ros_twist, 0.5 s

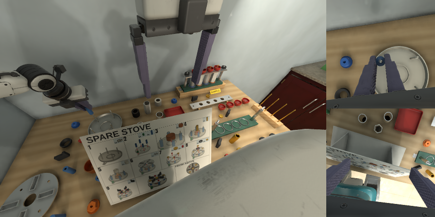R 342 -149 1198, 0 0 -100, 0 -100 0, 128. L 634 172 957, 40 -5 -91, -11 -99 0, 18. Base. Head -24 49. Camera 142 -32 1368, 60 -27 -75, -41 -91 0

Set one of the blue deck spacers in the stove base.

right_twist: {linear: {x: 0.000, y: 0.000, z: 0.000}, angular: {x: 0.00, y: 0.00, z: 0.00}}
right_gripper: {position: 0.128}
left_twist: {linear: {x: -0.001, y: 0.001, z: -0.017}, angular: {x: 0.01, y: -0.02, z: 0.00}}
left_gripper: {position: 0.000}
cmd_vel: {linear: {x: 0.000, y: 0.000}, angular: {z: 0.000}}
head: {pan: 0.00, tilt: 0.00}
